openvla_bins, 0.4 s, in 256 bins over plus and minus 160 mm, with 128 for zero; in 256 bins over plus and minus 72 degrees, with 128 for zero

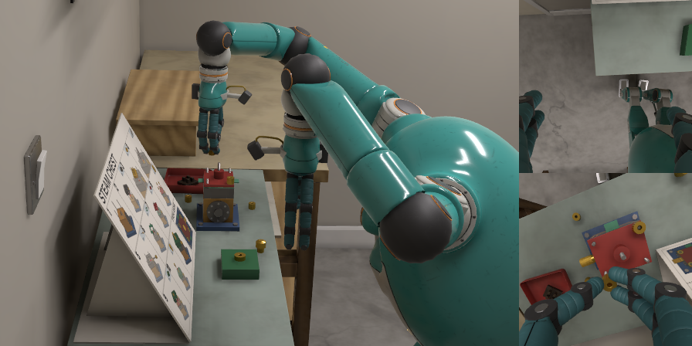R -101 -60 1867, -3 93 37, -24 35 -91, 5, tips 0 -10 145, 12 11 146, -12 13 147. L 60 74 1385, -4 93 37, 4 -37 93, 126, tips 0 75 145, 12 -74 147, -12 -74 147. Camera 792, 4 -93 -36

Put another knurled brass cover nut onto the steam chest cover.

119 143 138 128 128 128 0 128 128 128 128 128 128 128 128 128 128 128 128 128 128 128 255 128 128 128 128 128 128 128 128 128
